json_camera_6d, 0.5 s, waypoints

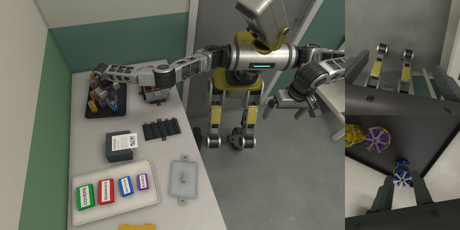R -311 -68 1089, -1 58 81, 66 -61 44, 31. L 403 3 783, -1 58 82, -100 0 -1, 110. Base. Camera 934, 1 -58 -81
{"right": {"position": [-0.311, -0.068, 1.089], "rotation": [-0.752, -0.541, 0.378, 0.659, -0.608, 0.443], "gripper": 0.031}, "left": {"position": [0.403, 0.003, 0.783], "rotation": [0.004, 0.815, -0.579, -1.000, -0.005, -0.014], "gripper": 0.110}, "base": [0.000, 0.000, 0.000]}

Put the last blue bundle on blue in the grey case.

{"right": {"position": [-0.310, -0.089, 1.059], "rotation": [-0.755, -0.540, 0.371, 0.655, -0.612, 0.443], "gripper": 0.027}, "left": {"position": [0.403, 0.003, 0.783], "rotation": [0.004, 0.815, -0.579, -1.000, -0.005, -0.014], "gripper": 0.110}, "base": [0.000, 0.000, 0.000]}
